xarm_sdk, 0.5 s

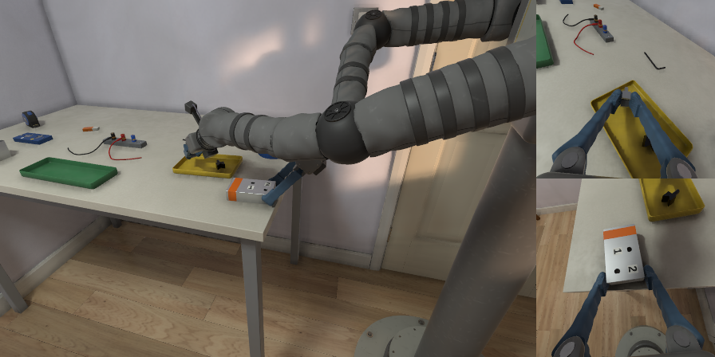R 559 140 24, 63 14 -76, 22 -98 0, 69. L 856 72 52, 72 -42 -56, -50 -87 0, 15. Camera 310 732 427, 35 -79 -50, -92 -40 -1
right.set_servo_cartesian([559.2, 139.8, 24.1, -179.8, -40.1, 12.3])
right.set_gripper_position(474)
left.set_servo_cartesian([855.7, 72.2, 52.3, 179.7, -55.9, -29.7])
left.set_gripper_position(101)

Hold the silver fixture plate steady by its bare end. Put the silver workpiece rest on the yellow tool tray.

right.set_servo_cartesian([559.6, 140.0, 24.2, -179.8, -40.0, 12.3])
right.set_gripper_position(407)
left.set_servo_cartesian([852.9, 72.2, 26.4, 179.6, -56.0, -29.6])
left.set_gripper_position(0)
